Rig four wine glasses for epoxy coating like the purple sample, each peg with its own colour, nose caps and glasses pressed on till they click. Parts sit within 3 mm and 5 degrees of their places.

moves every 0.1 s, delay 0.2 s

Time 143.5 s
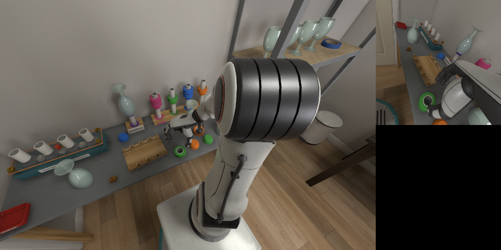C550 R488664359491598483408499539079t521516677i534616678m509617678r486557594l470555585e523531287

R501507498
hold
R500500500
hold
hold
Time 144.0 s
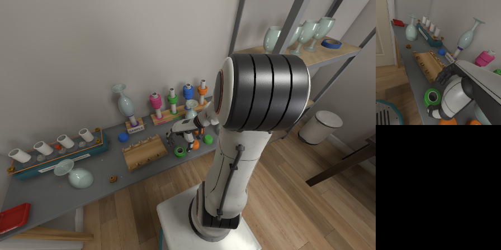C550 R490670357491598481409500542079t521516677i534616678m509617678r486557594l470555585e523531292

R501504500
R501509499500500499500
R500514499
R500517499
R500518500501500500500
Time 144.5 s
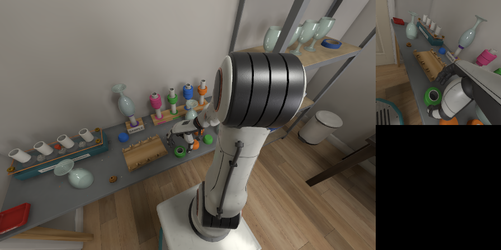C550 R490673357492598481409501542079t521516677i534616678m509617678r486557594l470555585e523532294

R500515500t500503500i500497500m500497500
R500511499t500505500i500495500m500495500
R501509499t500505500i500495500m500495500
Rt500504500i500495500m500495500
R500501500t500504500i500495500m500495500
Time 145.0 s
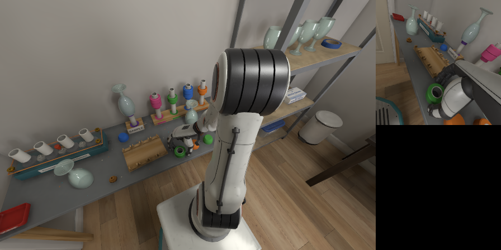C550 R489681357492598481409500542072t522520677i534613678m509613678r486557594l470555585e524534302

Rt500504500i500495500m500495500
Rt500504500i500495500m500495500
Rt500504500i500495500m500495500
R500498499t500502500i500499500m500499500
R500494499t500509499i499497500m500497499r500500497l500500497
R500488500t501516498i499495499m500495498r500500496l501500496
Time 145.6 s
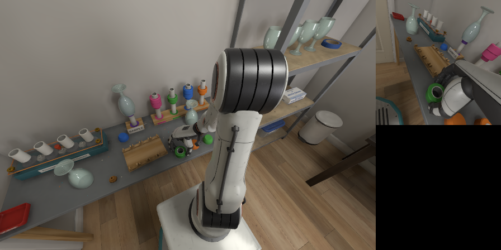C550 R490682357492598482409500542061t522523677i534606678m509606678r486557594l470555585e524534303

R501481500t501517498i499493499m500493498r500500496
R501476500t501517498i499490499m500491498r500500496l501501496
R500478499r500500496
R500484499t501517497r500501496l501501497
R500491500i499491498r500501496l500501497
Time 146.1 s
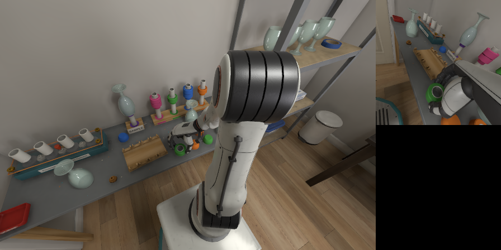C550 R490674357492598482409500542059t522526677i534606678m509606678r486557589l470556580e523532295

hold
R500500500r500501496l500501497
hold
Rr499501497l500501497
hold
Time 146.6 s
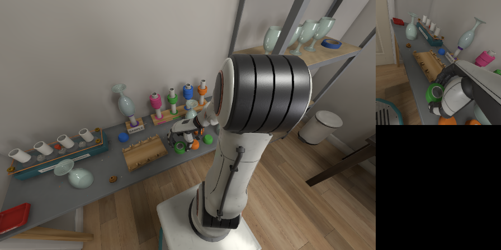C550 R490670357492598482409500542059t522525677i534605678m509606678r486558584l470558576e523531291

R500500500r499502498l500501498
R499500500
hold
Rr500502499
hold
hold
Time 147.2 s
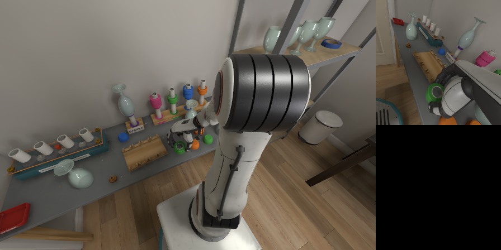C550 R489670357492598482409500542059t522525677i534605678m509606678r486561580l469559572e523531291

R501493501500502500500
R500485503500505500500
R499476507500508500500
R499470512500511500500
R498465520500514500500
R497463526500517500500
R496466529500518500500
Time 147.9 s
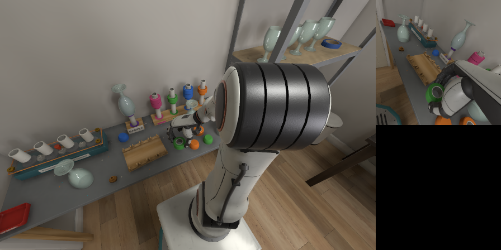C550 R489661360490598483415500553059t522525677i534605678m509606678r486561579l469559572e523530282

R496468530500518501500
R496472530500518501500
R496474531501518500500
R496477529501517500500
R495478528501517500500
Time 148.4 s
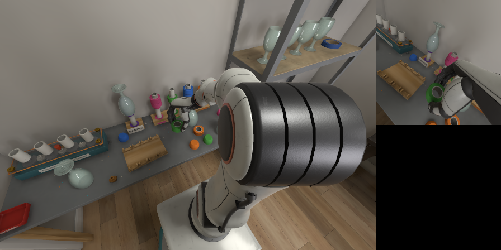C550 R487643376484598486437501578059t522525677i534605678m509606678r486561579l469559572e522530273

R496481527501516500500
R496483525501515500500
R496485523500514500500
R496486523501514499500
R496487522501513499500
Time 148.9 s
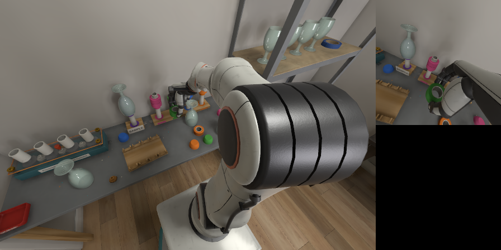C550 R484632392480598492465500594059t522526677i534605678m509606678r486561579l469559572e522530274

R496488521501512500500
R497488522501513500500
R496488522500513500500
R496489522500512500500
R496489523501513500500
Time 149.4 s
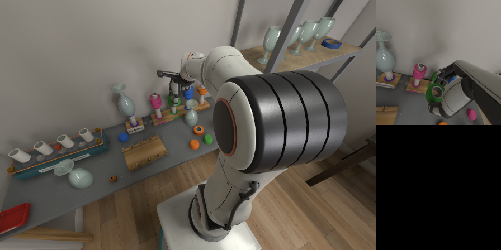C550 R482624405479598497489500599059t522526677i534605678m509606678r486561579l469559572e522530278

R496488526501514500500
R494488529501514500500
R494489533500516499500
R493491536500517499500
R493496536501516500500
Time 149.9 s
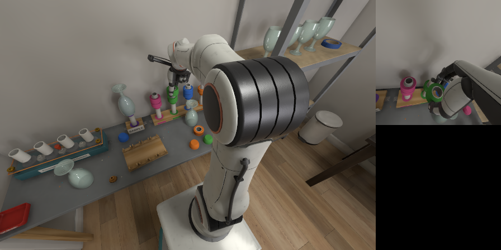C550 R479618420479598503515500599059t522526677i534605678m509606678r486561579l469559572e519531288

R494503531501513500500
R496509520501509500500
R498511509501506500500
R500507502
hold
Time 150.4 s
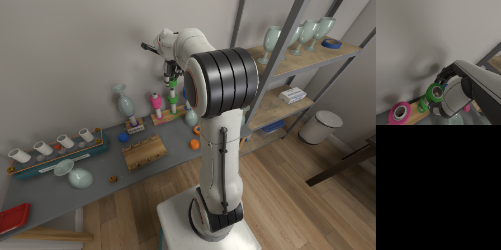C550 R476618437481598508540501592059t522526677i534605678m509606678r486561579l469559572e513535304

hold
hold
hold
hold
R502499498
hold
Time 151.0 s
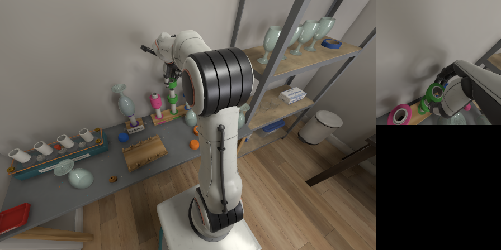C550 R476620438481598509542500591059t522526677i534605678m509606678r486561579l469559572e512536305

hold
hold
R500504500499500500500
R501510501498500501500
R501515501498500501500
R501515500
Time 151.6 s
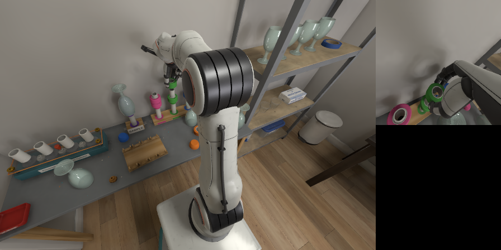C550 R476620438481598508542500591059t522526677i534605678m509606678r486561579l469559572e512536305

R500513499
R500510499
R501513499
R501519499
R501523499
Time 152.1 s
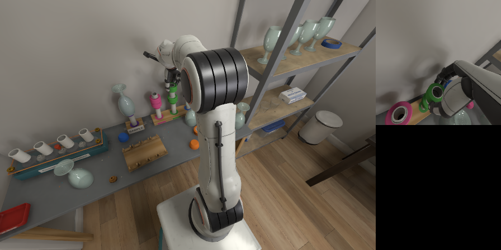C550 R476628438480598506542503591059t522526677i534605678m509606678r486561579l469559572e511537308

R500522499
R500516499
R501511498
hold
hold
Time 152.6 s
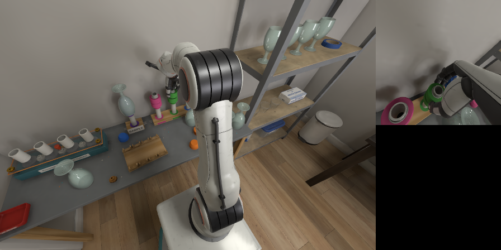C550 R476639438480598506542503591059t522526677i534605678m509606678r486561579l469559572e510538311

R500502499
hold
Rt501513498i499494499m500494499
R501500498t500504500i500498500m500498500
R501499499t500499500i500501500m500501500
R501499499t500499500i500501500m500501500
R501498499t500499500i500502500m500502500
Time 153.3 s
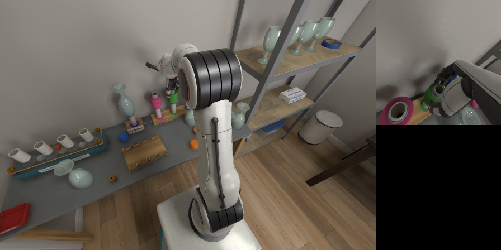C550 R476640438480598507542502591059t522525677i534605678m509606678r486561579l469559572e510538311

R501492499t500498500i500503500m500503500
R500485499t500495500i500507500m500506500r500499502l500499502
R500477499t500494500i500507500m500507500r500500505
R501472497t500499500i500502500m500502500r500498505l501497507
R505475488t500497500i500504500m500504500r500497509l501498505
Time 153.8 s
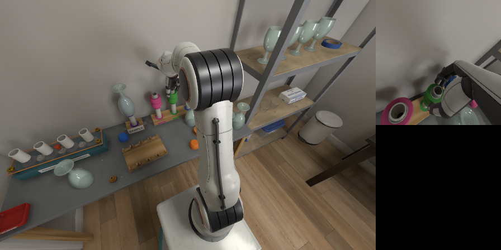C550 R476637438480598507542502591067t521521677i534610678m509610678r486561580l469559572e510538310

R509481476l502497505
R515482465r500501505l501498504
R521483458r500500503l501499504
R526487454r500500503
R528493454499501500500l500500502
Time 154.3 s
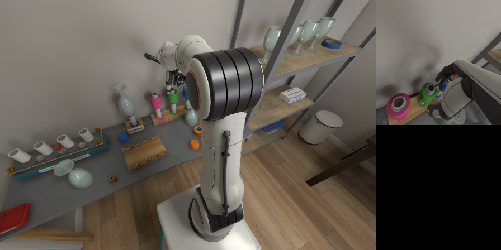C550 R480625429480598507542502591078t521517677i534616678m509616678r486558590l470555580e515533298

R530500455498503498500r500499502l500501502
R532506455497506497500
R533514458496507496500
R533521463496507495500
R532529469496508495500
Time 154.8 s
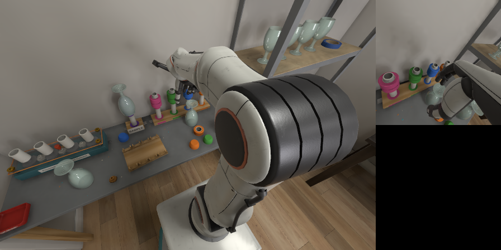C550 R495623404482598508547502588079t521516677i534616678m509616678r486557594l470555584e523530273

R530537475496509495500
R526544485496508494500
R522550494496508494500
R516552503497508495500
R511552509498508495500
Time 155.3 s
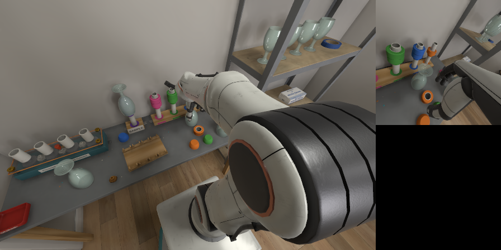C550 R512640389491599504559502581079t521516677i534616678m509616678r486557594l470555584e524530267

R507546511498507495500
R504538512499505496500
R502527511500504498500
R501518508500502499500
R500509504500501499500
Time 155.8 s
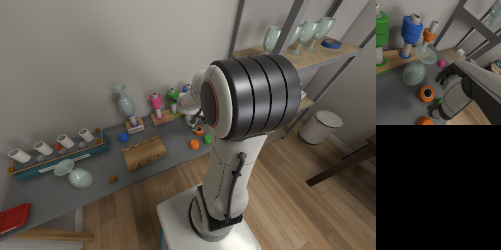C550 R518665393499600500569501572079t521516677i534616678m509616678r486557594l470555584e518531291

hold
hold
hold
R500503501
R499508502
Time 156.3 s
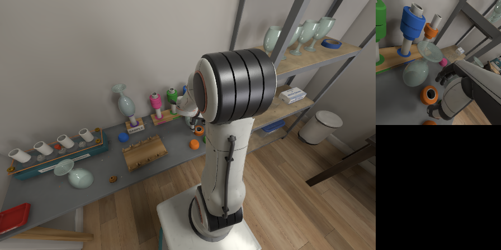C550 R518670395500600500571500571079t521516677i534616678m509616678r486557594l470555584e516533298

R499514503
R499517502
R499517501
R499515500t500503500i500497500m500497500
R500512500t500505500i500495500m500495500
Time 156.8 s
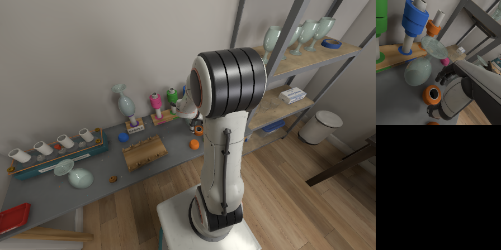C550 R518676396500600500571500571079t521516677i534616678m509616678r486557594l470555584e515534303

R501508499m500495500
R501504499t500504500i500495500m500495500
Rt500504500i500495500m500495500
Rt500504500i500495500m500495500
Rt500504500i500495500m500495500
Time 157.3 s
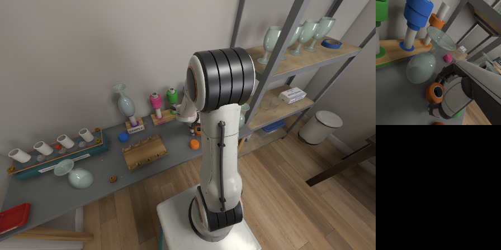C550 R518682396500600500571500571069t521521677i534611678m509611678r486557594l470555584e514536308

Rt500504500i500495500m500495500
R500499499t500499500i500495500m501500500
R500494499i500495500m500501500
R500488500t500507499i499498500m500497499r500500499
R500480500t501515498i499496499m500493498r500500496l501501497
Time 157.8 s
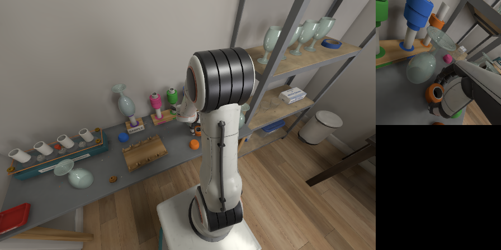C550 R518682396500600500571500571061t522523677i534604678m509606678r486557594l470555584e514536308

R500475499t501521497i499494499m500491498l501501496
R500477499t501518497i499493498r500500496
R500484500t501518497i499491498m500490498r500500496l501501496
R500492500r500500496
Rr500500496l501501497
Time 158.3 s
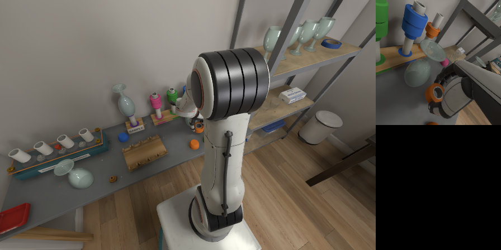C550 R517672396500600500571500571058t522526677i534604678m509606678r486557590l470556581e516533300

Rr500501496l500501497
hold
Rr499501496l500501497
hold
R501499500r499501497l500501497
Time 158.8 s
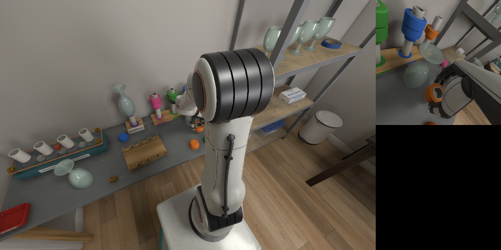C550 R517670396500600500571500571058t522525677i534603678m509605678r487558584l470558576e516533298

R501499501
Rr500502498
R500500500
hold
Rr499502499
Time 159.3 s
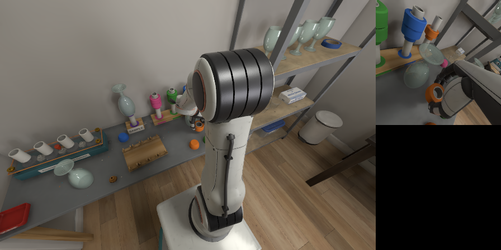C550 R518670397500600500571500571058t522525677i534603678m509605678r486559580l469559572e516533299

R500496497
R500491493
R501483488
R502474485
R503463488
R504454495
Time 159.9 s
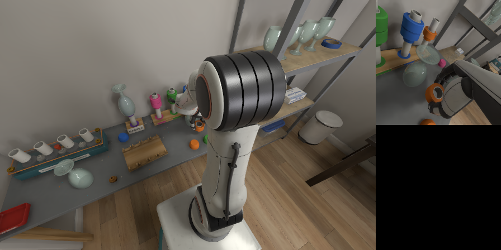C550 R518665393500600500571500571058t522525677i534603678m509605678r485561579l469559572e517532294

R506449506
R506450518
R506454529499498500500
R506458537499497500500
R506463541500497500500
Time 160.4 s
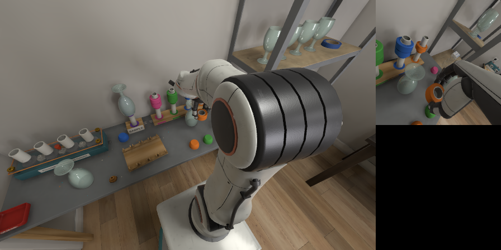C550 R520639396500600500571500571058t522525677i534603678m509605678r485561579l469559572e521530279

R506468544500497500500
R506472546501496500500
R506476549501496499500
R506480550501496499500
R505485551502496500500
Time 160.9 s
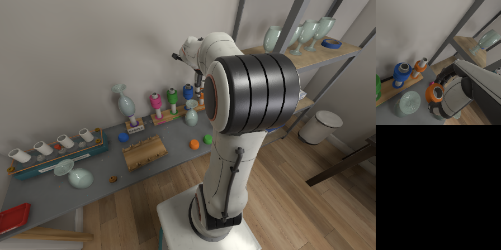C550 R523621420500600499566501575058t522525677i534603678m509605678r485561579l469559572e520531291

R504490552502496500500
R504496553502496500500
R504502550502497500500
R503507542502497500500
R502508531
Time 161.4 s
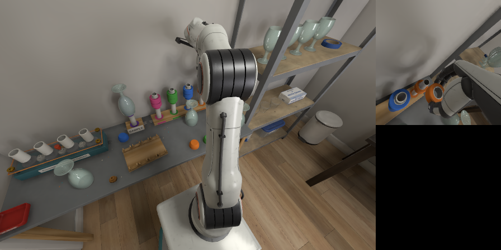C550 R526616449500600498560501580058t522525677i534603678m509605678r485561579l469559572e519539315

R501507520
R500505511
R500502504502499500500
hold
hold
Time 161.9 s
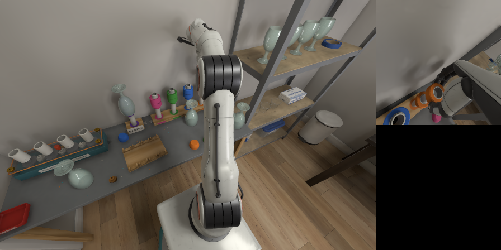C550 R527620462500600499558501582058t522525677i534603678m509605678r485561579l469559572e518548329

hold
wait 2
R499499498
hold
hold
R500498498
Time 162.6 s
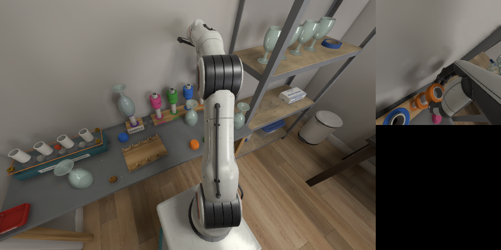C550 R526620462500600500557500582058t522525677i534603678m509605678r485561579l469559572e518548329

hold
R500500499
R500505500498500500500
R499509500497500499500
R499512500
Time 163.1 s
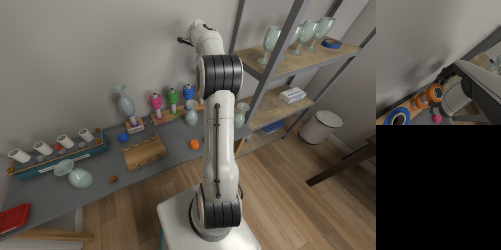C550 R526620462500600500557500582058t522525677i534603678m509605678r485561579l469559572e518548329

R499513500
R501512499
R501511498
R500514499
R500519499
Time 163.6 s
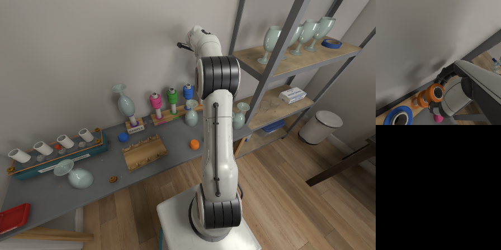C550 R526627462501600497557502582058t522525677i534603678m509605678r485561579l469559572e518550331

R500522499
R500520498
R500515499
R500510499
R500504499
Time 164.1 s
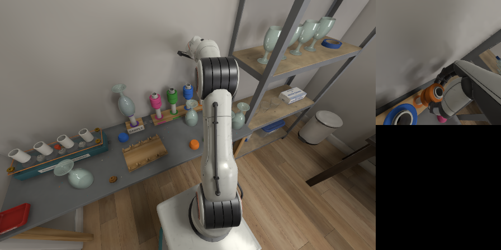C550 R526638462501600497557502582058t522525677i534603678m509605678r485561579l469559572e518551333

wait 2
R500499499t501513498i500494499m499492498
R500498499t500504500i500498500m500497500
Rt500499500i500501500m500501500l500500501
R500497499t500499500i500502500l500500501
R500493499t500499500i500502500m500502500l501500500
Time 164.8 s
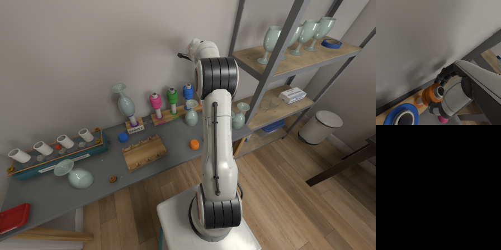C550 R526639462501600497557501582059t522524677i534604678m509606678r485561579l469559572e518551333

R500486499t500498500i500502500m500502500l501500500
R500477498t500495500i500507500m500507500r500499502l501499501
R500470497500501500500t500498500i500504500m500503500l500499502
R500470489500503500500t500496500i499506500m500505500r501497509l501497507
R500472479500506500500t500499500i499504500r500499506l501498504
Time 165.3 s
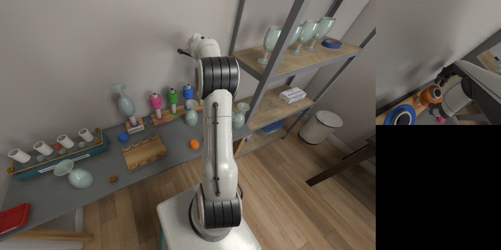C550 R526632462501600498557501582069t522520677i534609678m509611678r485560580l469559573e518551332

R500471468500509500500r500499504l502497505
R500471459499511500500r500500503l501498504
R501476453499512500500
R501481450499513500500r500500503
R501487448499514500500r500500503l501500502
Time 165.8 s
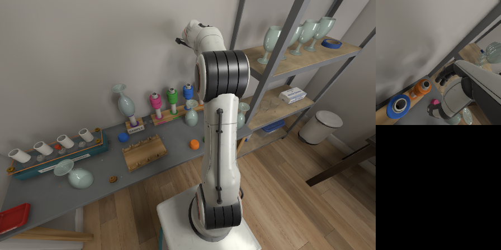C550 R526617447500600498569501572074t521519677i533614678m509614678r486558588l470555581e518542320

R501493447499514499500r500500503
R502499446498515499500r500500503l500501502
R502503446498515500500r500499502
R502509447498515500500l500501501
R503513448498516500500
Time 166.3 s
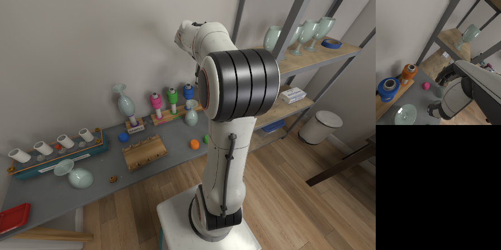C550 R527613419500600500586500551074t521519677i533614678m509614678r486558593l470555584e518533299

R503519450498516500500
R503524451498516500500
R503529455498516500500
R503533459498516499500
R504539464498516499500
